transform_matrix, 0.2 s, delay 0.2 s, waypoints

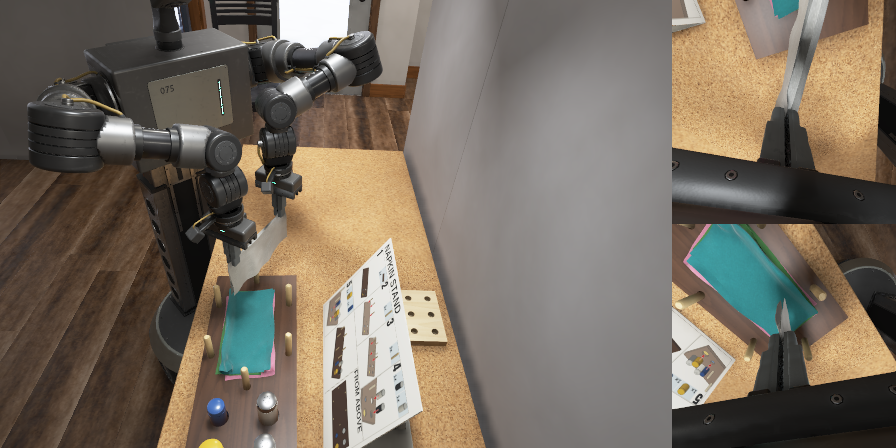R 484 -131 233, 0 0 -100, -93 -37 1, 2. L 410 57 233, 0 -1 -100, -93 -37 1, 2. Base. Camera 1113 -453 934, -53 55 -65, 68 73 6
right matrix: 0.372 -0.928 -0.005 0.484 -0.928 -0.372 -0.003 -0.131 0.001 0.006 -1.000 0.233; gripper: 0.002
left matrix: 0.370 -0.929 -0.004 0.410 -0.929 -0.370 -0.007 0.057 0.005 0.006 -1.000 0.233; gripper: 0.002
base: 0.000 0.000 0.000

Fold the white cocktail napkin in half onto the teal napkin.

right matrix: 0.364 -0.931 -0.004 0.484 -0.931 -0.364 -0.010 -0.129 0.008 0.007 -1.000 0.232; gripper: 0.001
left matrix: 0.361 -0.933 -0.007 0.409 -0.933 -0.361 -0.006 0.059 0.003 0.008 -1.000 0.233; gripper: 0.000
base: 0.000 0.000 -0.032
